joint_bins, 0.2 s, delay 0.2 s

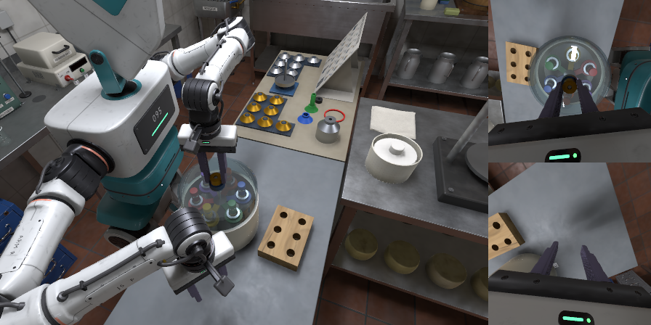R joints 112 72 -102 117 100 -95 88, 384 -337 1004, 0 0 -100, -69 -72 0, 55. L joints 118 -2 -88 90 118 -91 11, 330 -89 1090, 0 0 -100, -99 -15 0, 33. Torso joints 368. Base. Camera 537 -521 1654, -19 65 -73, 97 23 -4

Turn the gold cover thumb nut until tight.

128 128 128 128 128 128 128 109 121 128 135 130 120 122 48 40 128 128 128 128
